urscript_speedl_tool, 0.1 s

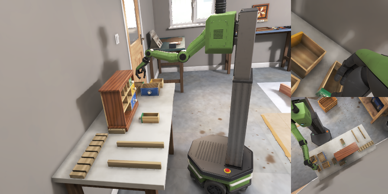R -94 563 1626, 8 100 -3, -98 8 16, 23, tips 15 28 124, 23 66 125, 6 66 125, -10 40 66. Base. Camera 663, -5 42 91, 99 11 0

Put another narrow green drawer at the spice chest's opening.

speedl(in_tool([-0.009, 0.013, 0.101, 0.00, 0.00, 0.00]), a=5)
rq_move(193)
set_thumb([0.000, 0.000, 0.000])
set_index([0.000, 0.000, 0.000])
set_middle([0.000, 0.000, 0.000])
set_ring([0.000, 0.000, 0.000])
set_base([0.000, 0.000, 0.00])
